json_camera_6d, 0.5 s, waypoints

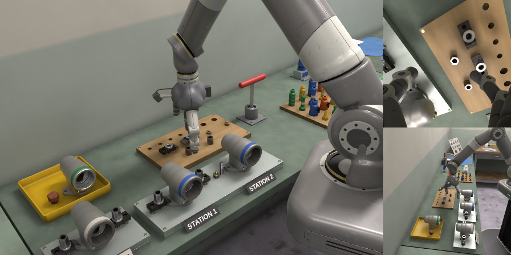R -2 19 1246, 5 86 50, -14 -49 86, 99, tips 0 -68 176, 30 125 157, 0 55 178, -30 125 157. Camera 1567, -5 -86 -50
{"arm": {"position": [-0.002, 0.019, 1.246], "rotation": [-0.988, 0.116, -0.100, -0.144, -0.492, 0.859], "gripper": 0.099, "thumb": [0.000, -0.068, 0.176], "index": [0.030, 0.125, 0.157], "middle": [0.000, 0.055, 0.178], "ring": [-0.030, 0.125, 0.157]}}

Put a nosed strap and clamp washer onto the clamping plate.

{"arm": {"position": [-0.073, 0.025, 1.288], "rotation": [-0.775, 0.347, -0.528, -0.631, -0.367, 0.684], "gripper": 0.062, "thumb": [0.000, -0.051, 0.176], "index": [0.030, 0.125, 0.157], "middle": [0.000, 0.032, 0.178], "ring": [-0.030, 0.125, 0.157]}}
